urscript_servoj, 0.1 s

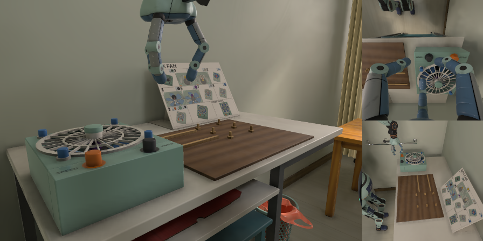R joints -37 14 114 -6 48 -19, 342 255 240, 1 -1 -100, 51 86 0, 57, tips 0 -37 146, 32 18 146, -31 19 146. Torso joints 305. Base. Camera -21 526 255, 76 -62 -22, -63 -77 -2
servoj([-0.6480, 0.2498, 1.9818, -0.0969, 0.8307, -0.3299])
rq_move(152)
set_thumb([0.000, -0.037, 0.146])
set_index([0.032, 0.018, 0.146])
set_middle([-0.031, 0.019, 0.146])
set_torso([0.305])
set_base([0.000, 0.000, 0.0000])

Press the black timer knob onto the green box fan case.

servoj([-0.6482, 0.2307, 1.9845, -0.0943, 0.8533, -0.3324])
set_base([0.000, 0.000, -0.0001])
